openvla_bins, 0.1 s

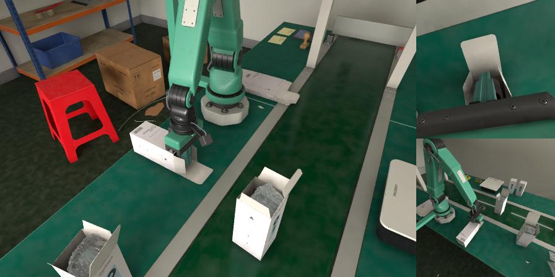R -62 63 806, 0 75 66, -55 56 -63, 0. Camera 1363, 0 -75 -66

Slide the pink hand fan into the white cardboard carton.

129 119 119 128 128 128 1
